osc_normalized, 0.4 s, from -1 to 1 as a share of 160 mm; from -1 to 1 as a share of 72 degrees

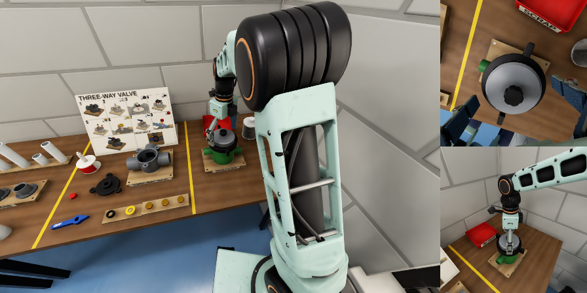R 509 201 157, 0 0 -100, 84 -55 0, 138. Camera 0 146 613, 69 9 -71, 13 -99 0

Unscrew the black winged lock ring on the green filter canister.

[0.000, -0.001, -0.081, -0.005, -0.001, -0.493, -1.00]
